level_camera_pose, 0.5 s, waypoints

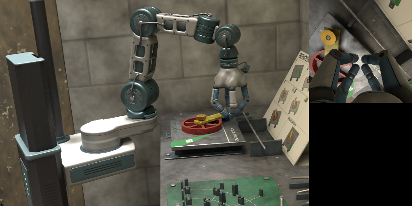R 218 466 1457, 0 100 0, -1 0 -100, 17, tips 0 -20 155, 16 0 154, 0 16 154, -17 0 154. Base. Camera 572, -2 27 96, 100 9 0
R555616614500600500499500400017t500500500i500500500m500500500r500500500 B500500500

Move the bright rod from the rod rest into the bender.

R571621608501600500568499427027t500496502i507500503m500507503r493500503
